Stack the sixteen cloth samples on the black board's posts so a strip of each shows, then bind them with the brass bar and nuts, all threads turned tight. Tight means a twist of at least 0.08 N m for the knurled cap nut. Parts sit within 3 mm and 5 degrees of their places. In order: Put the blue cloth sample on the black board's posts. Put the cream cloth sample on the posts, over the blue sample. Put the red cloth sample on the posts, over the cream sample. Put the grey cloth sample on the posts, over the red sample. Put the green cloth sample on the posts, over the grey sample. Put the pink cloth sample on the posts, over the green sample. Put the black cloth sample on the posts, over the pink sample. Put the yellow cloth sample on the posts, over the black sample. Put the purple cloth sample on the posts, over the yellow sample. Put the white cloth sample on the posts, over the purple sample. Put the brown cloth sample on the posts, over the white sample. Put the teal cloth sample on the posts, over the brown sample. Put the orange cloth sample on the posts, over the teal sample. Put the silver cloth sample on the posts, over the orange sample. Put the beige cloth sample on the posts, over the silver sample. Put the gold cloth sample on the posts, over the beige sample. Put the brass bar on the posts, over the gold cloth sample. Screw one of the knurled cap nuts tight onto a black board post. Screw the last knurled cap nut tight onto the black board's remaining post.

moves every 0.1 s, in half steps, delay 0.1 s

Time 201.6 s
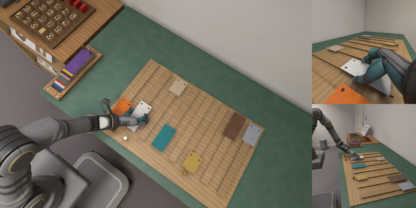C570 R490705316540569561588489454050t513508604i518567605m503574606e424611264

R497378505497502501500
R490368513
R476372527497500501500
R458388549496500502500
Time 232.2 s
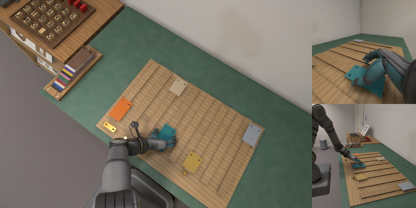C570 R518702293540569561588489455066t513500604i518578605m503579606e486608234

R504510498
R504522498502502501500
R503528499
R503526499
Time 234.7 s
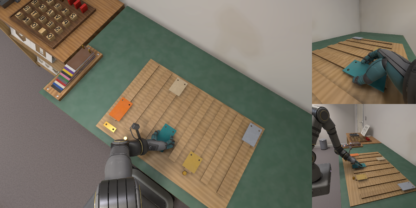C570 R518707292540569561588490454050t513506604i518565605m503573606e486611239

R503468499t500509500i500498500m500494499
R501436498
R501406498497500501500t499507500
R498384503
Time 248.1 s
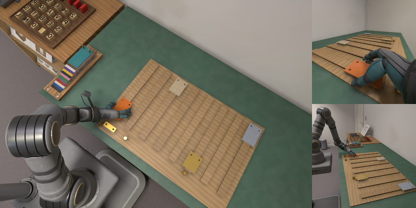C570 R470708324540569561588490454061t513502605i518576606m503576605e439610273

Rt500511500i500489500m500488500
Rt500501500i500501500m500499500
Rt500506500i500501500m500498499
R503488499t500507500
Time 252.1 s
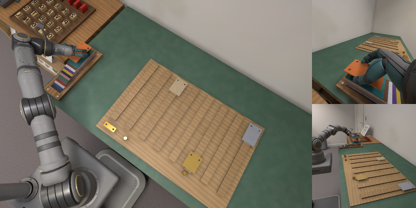C570 R423690386540573555587489451049t513507604i518565605m504573605e415649301

Rt501507500
hold
hold
hold
R502498497
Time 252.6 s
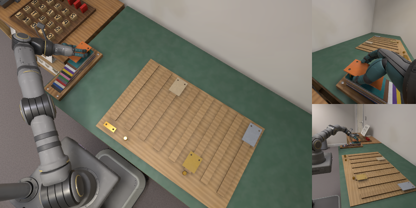C570 R423690386540573555587489451049t514508604i518565605m504573605e415649301

hold
hold
hold
R503504499499502502500
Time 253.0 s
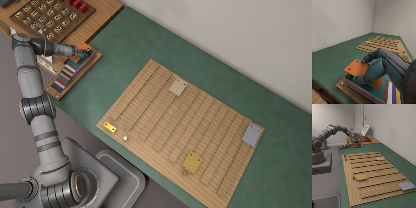C570 R423690385540573555587489451049t514508604i518565605m504573605e415649301

R503508499497502501500
R503512499t499507500
R501510498
R503508499
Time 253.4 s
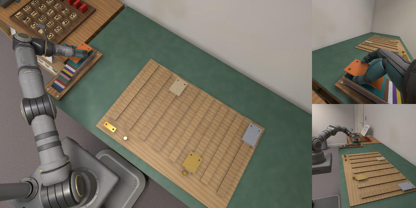C570 R423691385541574554586488451049t514508604i518565605m504573605e415651302

R502504501
hold
R500500500
R501500498
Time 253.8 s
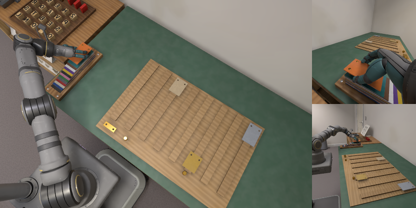C570 R423692385541574554586488451049t513508605i518565605m504573605e415652302

R502502497
hold
R504500498
R503500499
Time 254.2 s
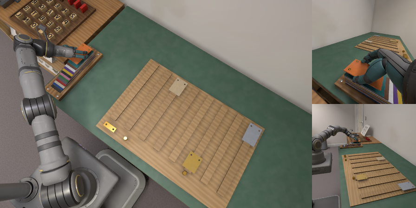C570 R423692385541574554586488451049t513508605i518565605m504573605e415651302

R503502499
hold
hold
hold
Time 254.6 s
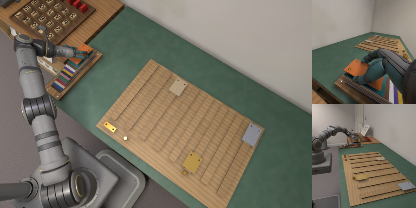C570 R423693385541574554586488451049t513508605i518565605m504573605e415651302

R503506499
R503514499
R503518499
R503516499
R503510499502500501500t498507500
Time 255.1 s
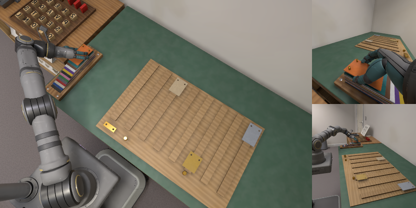C570 R423695385541574554586488451049t513508605i518565605m504573605e415652302

hold
hold
hold
Rt500505500m500495500
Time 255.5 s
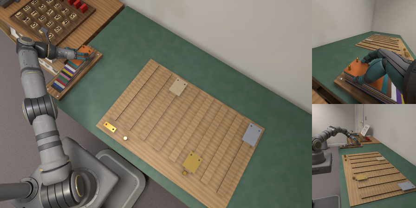C570 R423696385541574554586489451051t513507605i518565605m504574606e415652302

Rt500502500m500498500
Rt500499500m500501500
Rt500499500i500502500m500501500
Rt500498500i500503500m500502500
Rt500497500i500504500m500503500
Rt500494500i500508500m500506500
Rt500495500i500510501m500504500
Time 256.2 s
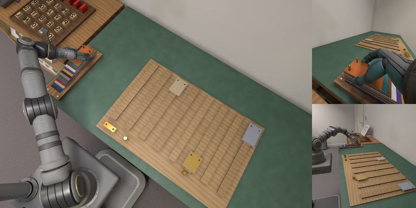C570 R423696385541574554586489451058t513503605i518569605m504578606e415652302

Rm500501500
R501498498i500505500
R501494498
R501478498
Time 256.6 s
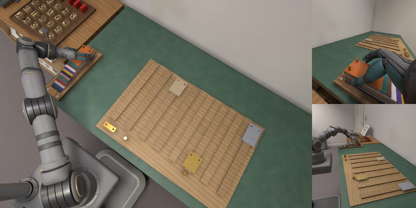C570 R423696385541574554586489451066t512500605i518578605m504579606e415652302

R508458498
R534442491
R565438479501498498500
R597454469
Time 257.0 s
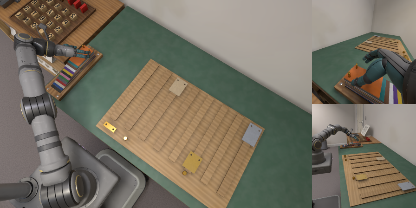C570 R426689385541573554586489451066t512500605i518578605m504579606e417648301

R614478460
R622498458502500501500
R625510458
R625514458503500499500e549446462
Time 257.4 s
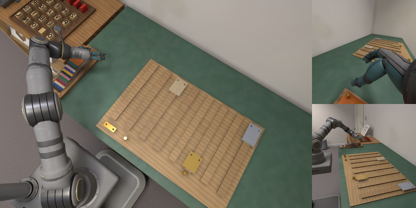C570 R448686377540572556587489452066t512500605i518578605m504579606e432628294

R624514459
R624514459
R627514459500500500500
R625514458
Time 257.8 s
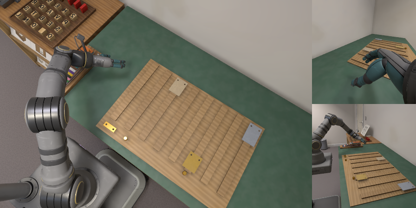C570 R470688370540572557587489452067t512500605i518578605m504579606e439621288

R625514458503498499500
R624514459
R624514459
R624514459
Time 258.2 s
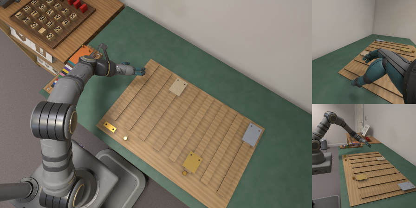C570 R489691364540571558587489453067t512500605i518578605m504579606e444618284

R624516459503500499500
R624514459503498499500
R624514459
R622514458
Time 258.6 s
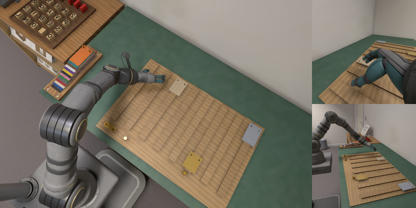C570 R513694356540570559588490453067t512500605i518578605m504579606e452617280

R622514458503500499500
R622518458
R619520461503498499500
R601530466
